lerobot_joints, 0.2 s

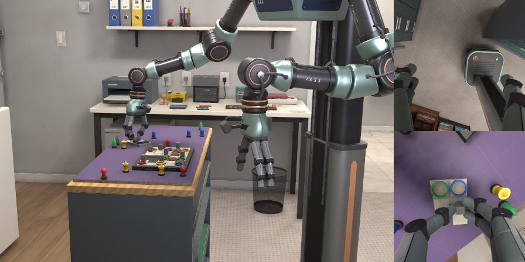R joints 8 35 58 40 -69 -46, 428 -525 43, 7 3 -100, 89 45 8, 9, tips 0 -13 146, 12 12 147, -12 14 147. L joints -21 19 119 18 -96 99, 302 300 128, 0 0 -100, 0 -100 0, 126, tips 0 75 145, 12 -74 147, -12 -74 147. Torso joints 945. Base. Camera 748 1300 464, -29 -93 -21, -96 30 1
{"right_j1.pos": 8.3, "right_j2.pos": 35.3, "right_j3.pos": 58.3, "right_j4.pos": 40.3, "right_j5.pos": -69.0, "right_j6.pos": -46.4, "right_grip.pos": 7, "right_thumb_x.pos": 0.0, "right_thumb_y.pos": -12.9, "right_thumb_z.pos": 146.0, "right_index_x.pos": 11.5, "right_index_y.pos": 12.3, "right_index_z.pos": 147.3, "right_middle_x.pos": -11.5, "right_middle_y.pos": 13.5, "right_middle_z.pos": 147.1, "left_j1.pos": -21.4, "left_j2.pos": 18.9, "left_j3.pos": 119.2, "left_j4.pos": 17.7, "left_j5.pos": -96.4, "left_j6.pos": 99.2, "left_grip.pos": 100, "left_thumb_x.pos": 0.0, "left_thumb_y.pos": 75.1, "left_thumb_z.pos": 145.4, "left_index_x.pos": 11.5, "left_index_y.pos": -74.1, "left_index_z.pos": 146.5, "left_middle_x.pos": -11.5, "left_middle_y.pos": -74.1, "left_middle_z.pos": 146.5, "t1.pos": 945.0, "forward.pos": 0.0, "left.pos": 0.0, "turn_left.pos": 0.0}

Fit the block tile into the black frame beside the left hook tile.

{"right_j1.pos": 7.5, "right_j2.pos": 35.9, "right_j3.pos": 60.3, "right_j4.pos": 40.6, "right_j5.pos": -70.1, "right_j6.pos": -45.4, "right_grip.pos": 0, "right_thumb_x.pos": 0.0, "right_thumb_y.pos": -7.1, "right_thumb_z.pos": 143.5, "right_index_x.pos": 11.5, "right_index_y.pos": 7.9, "right_index_z.pos": 145.2, "right_middle_x.pos": -11.5, "right_middle_y.pos": 10.2, "right_middle_z.pos": 145.6, "left_j1.pos": -21.5, "left_j2.pos": 19.0, "left_j3.pos": 119.2, "left_j4.pos": 17.7, "left_j5.pos": -96.4, "left_j6.pos": 99.2, "left_grip.pos": 100, "left_thumb_x.pos": 0.0, "left_thumb_y.pos": 75.2, "left_thumb_z.pos": 145.4, "left_index_x.pos": 11.5, "left_index_y.pos": -74.1, "left_index_z.pos": 146.5, "left_middle_x.pos": -11.5, "left_middle_y.pos": -74.1, "left_middle_z.pos": 146.5, "t1.pos": 945.0, "forward.pos": 0.0, "left.pos": -0.1, "turn_left.pos": 0.0}
